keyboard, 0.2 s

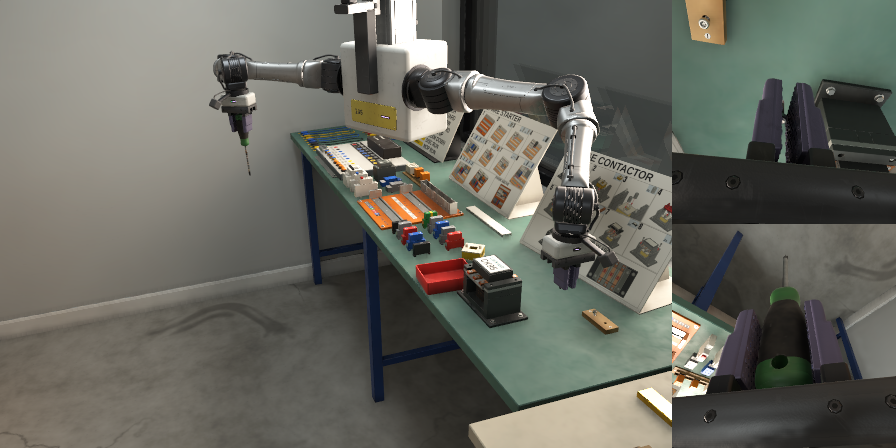R -324 449 1811, 0 100 0, -92 0 38, 31. L 443 654 1113, -1 100 0, -96 -1 -27, 8. Base. Camera 763, -3 40 92, 100 7 0

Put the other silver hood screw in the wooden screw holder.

R> x31 L> d37 f18 s15 x8
